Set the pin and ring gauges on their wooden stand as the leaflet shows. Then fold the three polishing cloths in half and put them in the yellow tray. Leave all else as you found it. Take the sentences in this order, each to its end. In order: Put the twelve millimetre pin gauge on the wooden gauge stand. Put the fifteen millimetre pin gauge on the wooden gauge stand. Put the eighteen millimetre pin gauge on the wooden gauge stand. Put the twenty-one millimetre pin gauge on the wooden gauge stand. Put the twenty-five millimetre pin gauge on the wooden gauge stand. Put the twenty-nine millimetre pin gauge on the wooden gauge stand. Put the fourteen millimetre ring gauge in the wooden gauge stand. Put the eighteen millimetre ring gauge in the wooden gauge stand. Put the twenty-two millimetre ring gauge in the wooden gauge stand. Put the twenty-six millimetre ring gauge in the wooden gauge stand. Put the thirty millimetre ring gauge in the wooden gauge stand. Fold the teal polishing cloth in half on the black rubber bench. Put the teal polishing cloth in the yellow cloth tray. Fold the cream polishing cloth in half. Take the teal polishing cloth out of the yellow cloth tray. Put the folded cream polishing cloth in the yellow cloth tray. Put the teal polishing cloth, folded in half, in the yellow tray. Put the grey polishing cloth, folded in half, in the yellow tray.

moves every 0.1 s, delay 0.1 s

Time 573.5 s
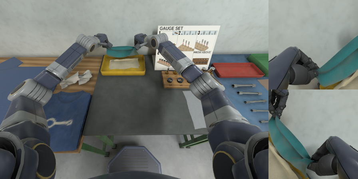C555 R505605412478590538456457578000t515539626i517549625m504547625r487547622l472549609e572583309 L455603413507590544486544411000t516453623i524446627m504452625r488453622l472451610e405581301 E500554

R501508489497496497500e503498500 L501508488496500501500
R501507489497496497500 L500508487496500501500
R501506489496496498500 L500507487495500501500
R500506489496496498500 L500507487495500501500
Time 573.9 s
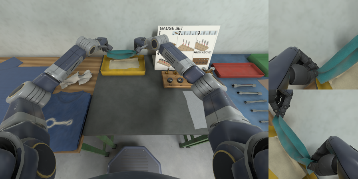C555 R505609408480593532449462578000t515539626i517549625m504547625r487547622l472549609e574583308 L455607408506592538485539409000t516453623i524446627m504452625r488453622l472451610e403582299 E500554

R500505490497497498500 L500506488496500501500e497497499
R501505491497497498500 L501506489496500500500
R501504492497497498500 L500504491496500500500
R501502494 L500503493
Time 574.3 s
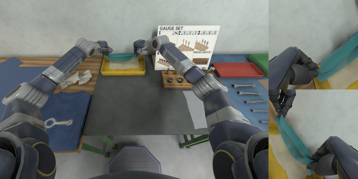C555 R505612404481595526444468577000t515539626i517549625m504547625r487547622l472549609e575584308 L455610403505595532485532407000t516453623i524446627m504452625r488453622l472451610e402582298 E500554

L500501496499500501500
hold
hold
hold
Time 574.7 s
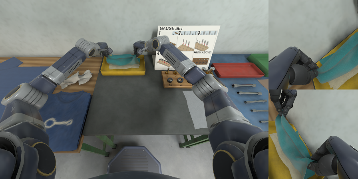C555 R505613402481595524443470576000t515539626i517549625m504547625r487547622l472549609e575584308 L455612401505595530485530406000t516452623i524446627m504452625r488453622l472451610e401582298 E500554

hold
hold
hold
hold
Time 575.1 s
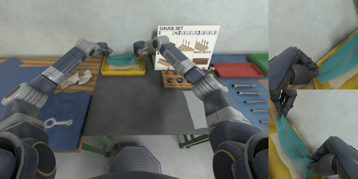C555 R505613402481595524443470576000t515539626i517549625m504547625r487547622l472549609e575584308 L455612401504595529485530406000t516452623i524446627m504452625r488453622l472451610e401582298 E500554

hold
hold
hold
hold
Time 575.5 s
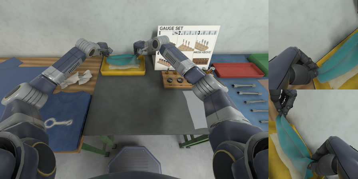C555 R505612402481595524443470576000t515539626i517549625m504547625r487547622l472549609e575584308 L455612401504595530485530406000t516452623i524446627m504452625r488453622l472451610e401582298 E500554

hold
hold
hold
hold
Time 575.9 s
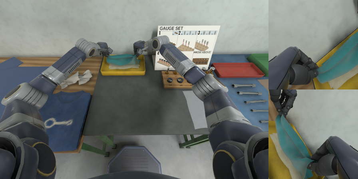C555 R505612402481595524443470576000t515539626i517549625m504547625r487547622l472549609e575584308 L455612401504595530485530406000t516452623i524446627m504452625r488453622l472451610e401582298 E500554

hold
hold
hold
hold
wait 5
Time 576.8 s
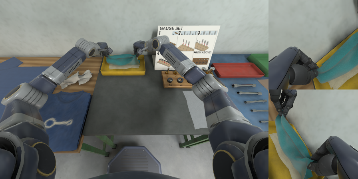C555 R505612402481595524443470576000t515539626i517549625m504547625r487547622l472549609e575584308 L455612401504595530485530406000t516452623i524446627m504452625r488453622l472451610e401582298 E500554

hold
hold
hold
hold
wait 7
